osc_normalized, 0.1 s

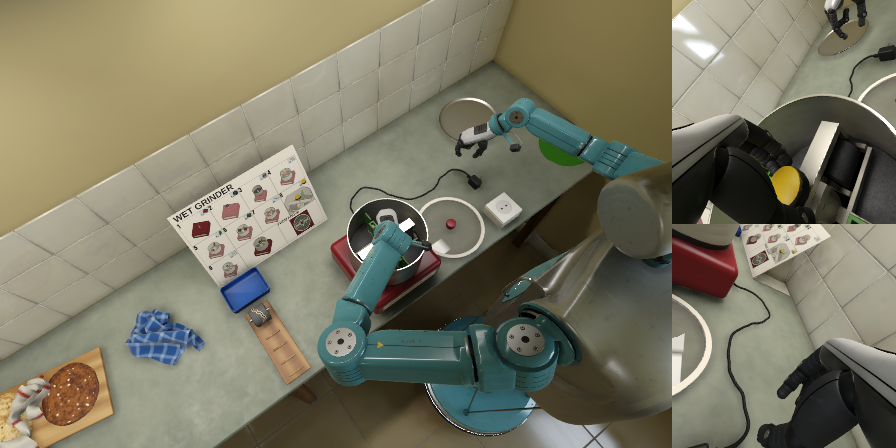R 550 -233 137, 0 0 -100, 71 70 0, 20, tips 15 23 124, 15 71 126, 6 43 75. L 447 180 224, -1 0 -100, -87 49 1, 48, tips 16 -15 124, 21 -78 126, 4 -78 125. Base. Camera 89 522 1289, 40 -21 -89, -57 -82 -7

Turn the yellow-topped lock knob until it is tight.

[0.000, 0.000, 0.000, 0.000, 0.000, 0.000, 0.59, 0.000, 0.000, 0.000, 0.000, 0.000, 0.000, 0.000, 0.000, 0.000, 0.002, 0.001, -0.004, -0.004, -0.001, 0.303, 0.00, 0.000, 0.000, 0.000, 0.000, 0.000, 0.000, 0.000, 0.000, 0.000, 0.000, 0.000, 0.000]
